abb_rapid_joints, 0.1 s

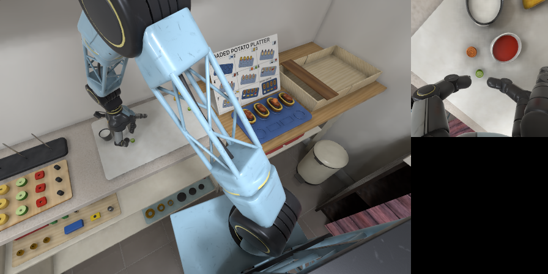R joints -32 33 0 108 0 39 61, 601 330 46, 0 0 -100, 86 -50 0, 30, tips 0 -28 157, 30 124 158, 0 25 159, -30 124 158. Torso joints 481. Camera 8 179 761, 54 -20 -82, -35 -94 0
MoveAbsJ [-31.7,33.1,-0.4,108.0,0.3,38.8,61.3], vmax, fine, tool0;
g_MoveTo 30.0;
Set_thumb [0.0,-28.3,157.4];
Set_index [30.3,123.7,157.9];
Set_middle [0.0,25.1,159.3];
Set_ring [-30.3,123.7,157.8];
Set_torso [480.8];

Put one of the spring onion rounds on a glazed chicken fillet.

MoveAbsJ [-31.7,35.3,-0.4,108.4,0.4,36.0,61.2], vmax, fine, tool0;
g_MoveTo 26.6;
Set_thumb [0.0,-26.4,157.4];
Set_index [30.3,122.6,158.9];
Set_middle [0.0,22.8,159.4];
Set_ring [-30.3,123.0,158.4];
